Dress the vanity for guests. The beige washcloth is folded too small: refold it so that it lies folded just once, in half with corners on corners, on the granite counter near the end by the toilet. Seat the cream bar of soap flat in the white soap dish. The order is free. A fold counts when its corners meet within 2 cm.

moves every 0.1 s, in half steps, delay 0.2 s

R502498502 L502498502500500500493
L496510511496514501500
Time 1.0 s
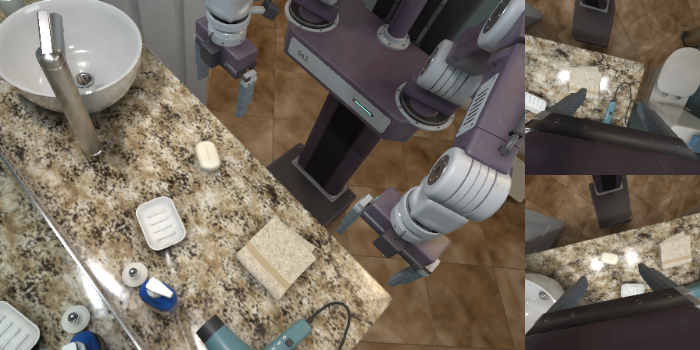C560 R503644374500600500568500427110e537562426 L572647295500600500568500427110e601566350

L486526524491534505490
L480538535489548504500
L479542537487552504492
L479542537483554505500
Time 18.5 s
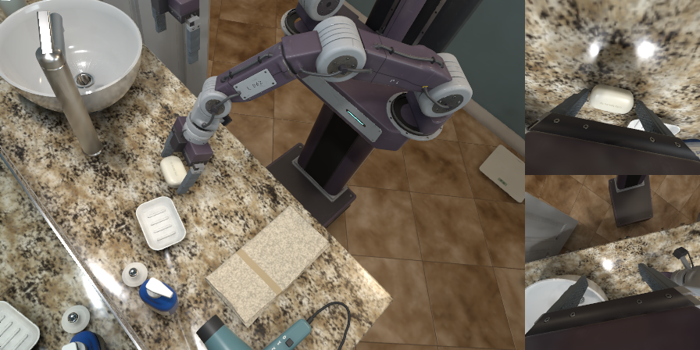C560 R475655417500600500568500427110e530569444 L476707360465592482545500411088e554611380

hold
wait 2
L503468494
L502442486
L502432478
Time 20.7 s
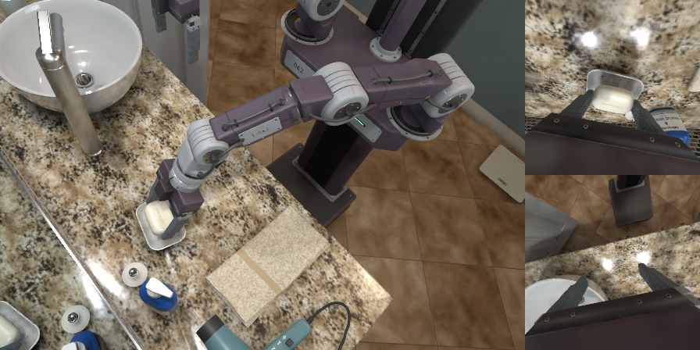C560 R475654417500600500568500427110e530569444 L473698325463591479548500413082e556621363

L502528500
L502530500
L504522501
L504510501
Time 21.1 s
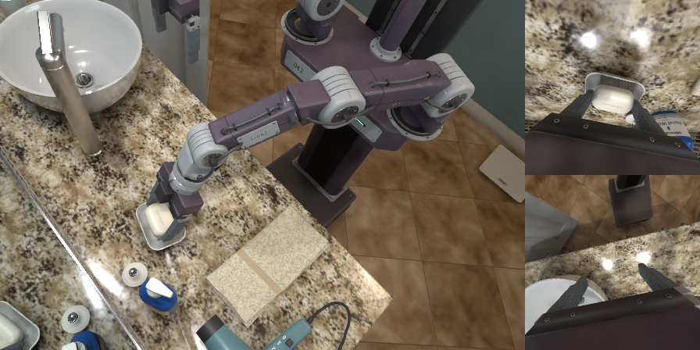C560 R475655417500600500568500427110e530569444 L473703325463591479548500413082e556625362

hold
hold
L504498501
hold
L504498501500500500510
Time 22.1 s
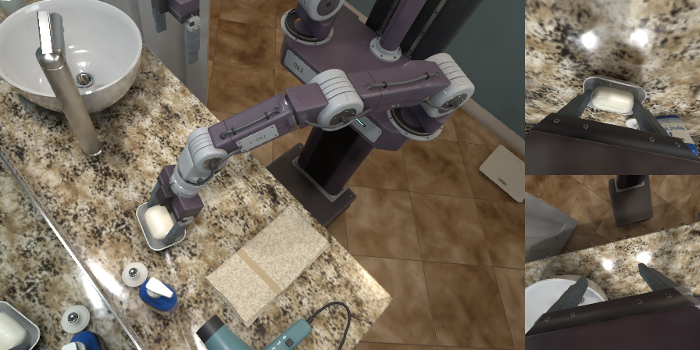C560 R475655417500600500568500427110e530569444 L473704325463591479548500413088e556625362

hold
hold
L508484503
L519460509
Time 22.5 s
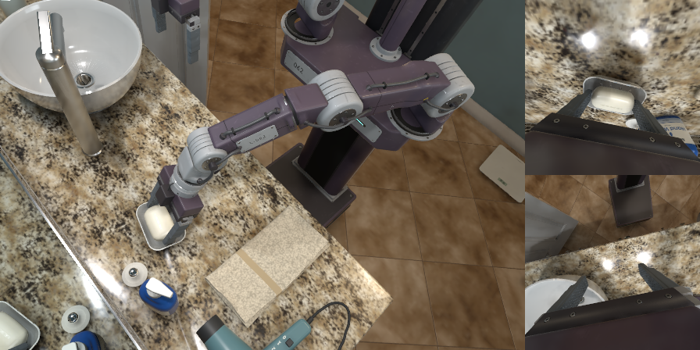C560 R475655417500600500568500427110e530569444 L473704325463591479548500413088e556626362

L528440515
L536434516
L544428518
L551420521
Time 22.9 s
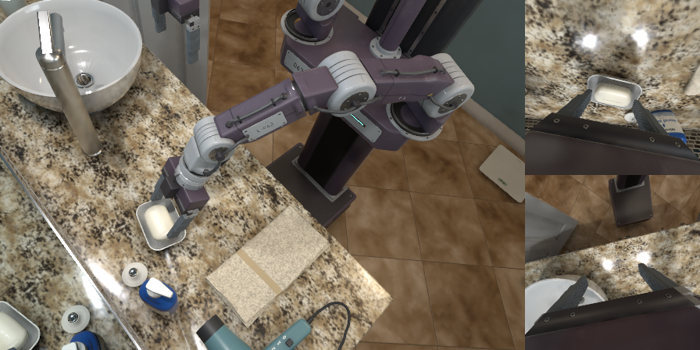C560 R475655417500600500568500427110e530569444 L477695328463590479548500413088e559610364

L559412522
L565410523
L552430517
L529464509
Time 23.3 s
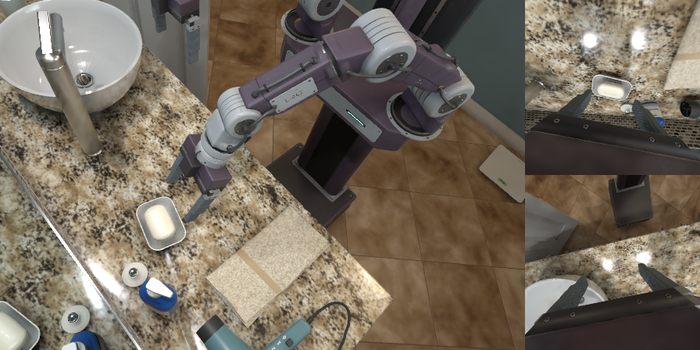C560 R475655417500600500568500427110e530569444 L488677332462590479548500412088e569590368

hold
hold
hold
L479520490500500502478
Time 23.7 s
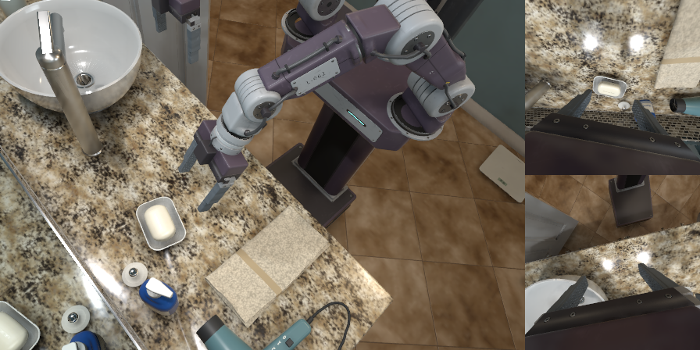C560 R475655417500600500568500427110e530569444 L492673333463591479548500413088e572586369

L459540481500500502460
L446554475498500502460
L444554474497500504460
L445552476497500506474
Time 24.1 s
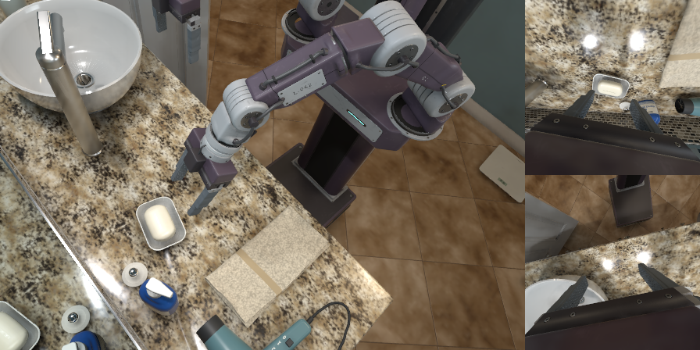C560 R475654417500600500568500427110e530569444 L484680330463590479548500413049e565596366

L449550477499500506470
L459548481
L470546485
L481538491
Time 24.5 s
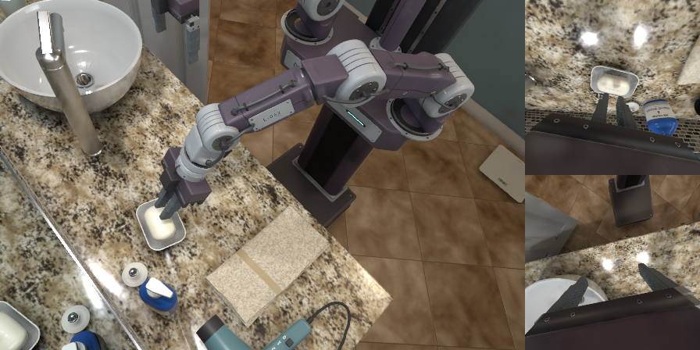C560 R475655417500600500568500427110e530569444 L474691325461590479549500413018e558614363

L491530494
L498522498
L502516500
L504508501
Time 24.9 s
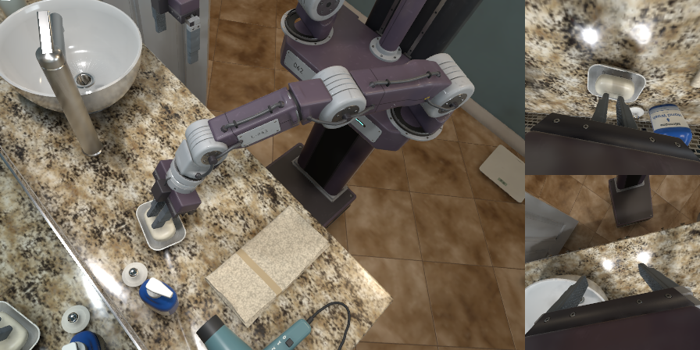C560 R475655417500600500568500427110e530569444 L471698324461589479549500413018e556624362

L508504503
L510504504
L510504504
hold
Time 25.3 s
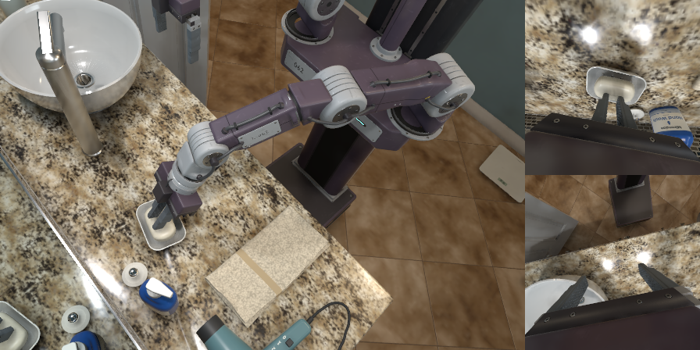C560 R475654417500600500568500427110e530569444 L471699324460589478548500413018e556622362

hold
hold
L504498501
L504488501
L504468501
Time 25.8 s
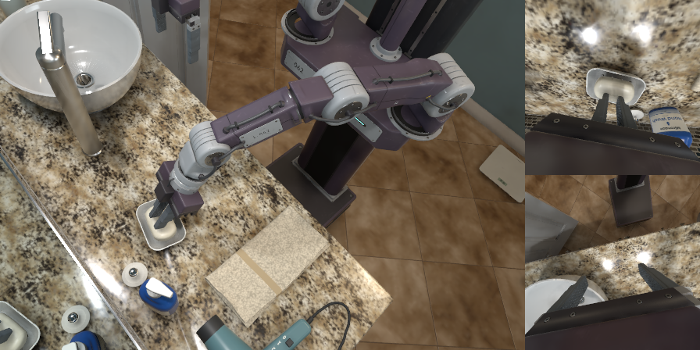C560 R475655417500600500568500427110e530569444 L472699325460589478548500413018e556621362

L506450503498500500514
L517438509
L530436517500500500540
L547434524502500500529
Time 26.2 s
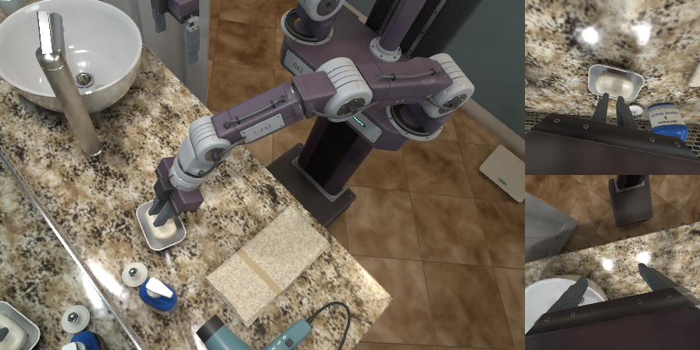C560 R475655417500600500568500427110e530569444 L472692325460589478548500412029e558613363

L560434530500500500532
L567432534
L565436533
L543460522
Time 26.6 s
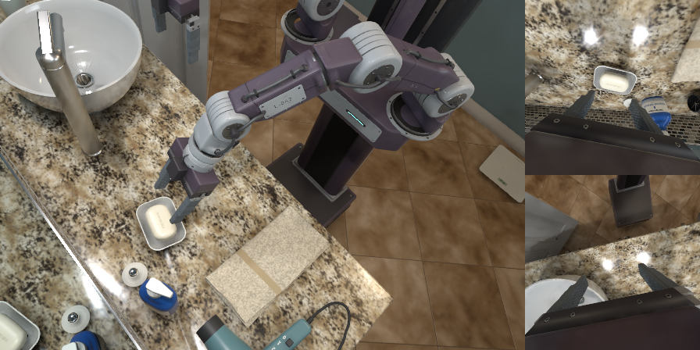C560 R475655417500600500568500427110e530569444 L482679330459589477548500412090e567593368

L519486509
L504500501
hold
hold
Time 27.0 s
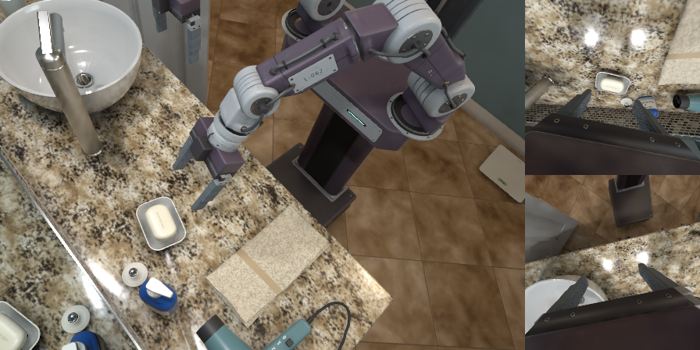C560 R475654417500600500568500427110e530569444 L489672334460589477548500412090e571587370

hold
hold
hold
hold
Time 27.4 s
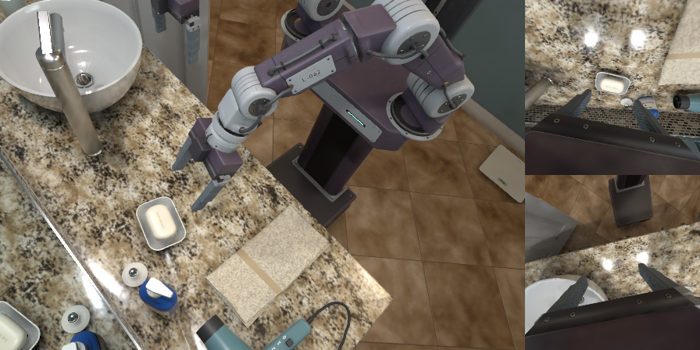C560 R475654417500600500568500427110e530569444 L489672334460589478548500412090e571587370

hold
hold
hold
hold
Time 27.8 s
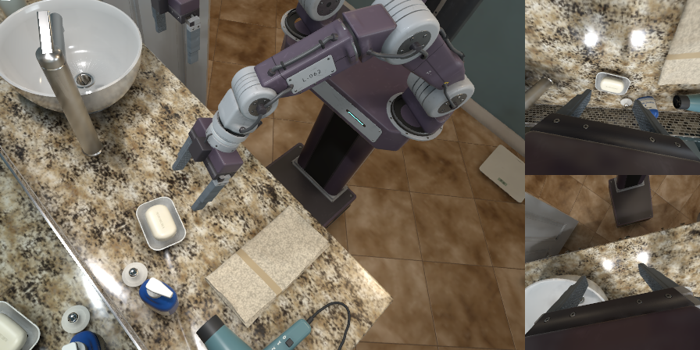C560 R475655417500600500568500427110e530569444 L489672334460589478548500412090e571587370

hold
hold
hold
hold
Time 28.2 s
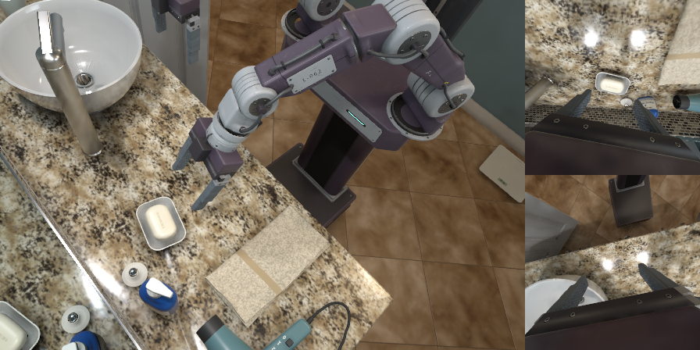C560 R475654417500600500568500427110e530569444 L489672334460589478548500412090e571587370

hold
hold
hold
hold
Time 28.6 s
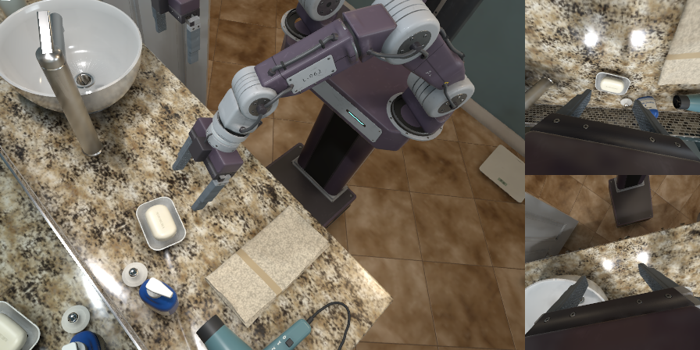C560 R475655417500600500568500427110e530569444 L489672334460589478548500412090e571587370

done
